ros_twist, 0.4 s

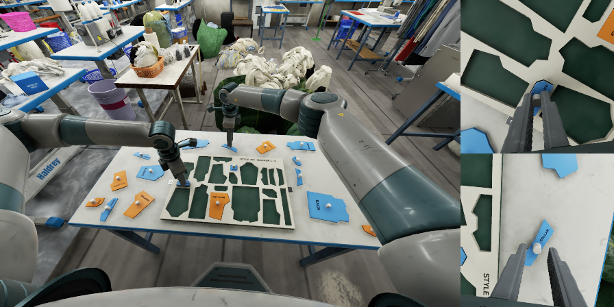R 718 46 50, 0 0 -100, 100 -6 0, 32. L 477 233 40, 0 -1 -100, -79 -61 0, 12. Base. Head 4 49. Camera 135 7 626, 66 4 -75, 7 -100 0

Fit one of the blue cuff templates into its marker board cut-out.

right_twist: {linear: {x: 0.000, y: 0.000, z: -0.057}, angular: {x: 0.00, y: 0.00, z: 0.00}}
right_gripper: {position: 0.032}
left_twist: {linear: {x: -0.001, y: 0.001, z: -0.018}, angular: {x: 0.02, y: 0.00, z: 0.00}}
left_gripper: {position: 0.000}
cmd_vel: {linear: {x: 0.000, y: 0.000}, angular: {z: 0.000}}
head: {pan: 0.00, tilt: 0.00}
